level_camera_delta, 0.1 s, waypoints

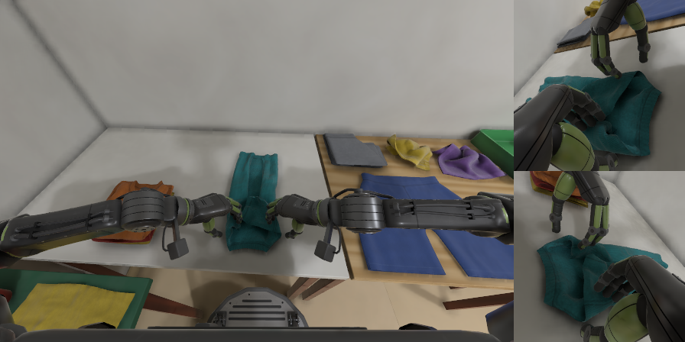R 63 472 211, -22 98 -3, -75 -15 64, 45, tips 15 17 125, 21 77 125, 4 77 125, -13 77 121, -27 80 109. L -79 471 213, 22 98 -3, -76 15 -63, 46, tips 15 -17 124, 21 -77 126, 4 -77 125, -13 -78 122, -28 -80 109. Base. Camera 1298, 0 75 66, 100 0 0

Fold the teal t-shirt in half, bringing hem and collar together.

R499500502500500500499t500500500i500499500m500499500r500500500l500499500 L498500502500500500501t500500500i500500500m500500500r500501500l500502500 B500500500
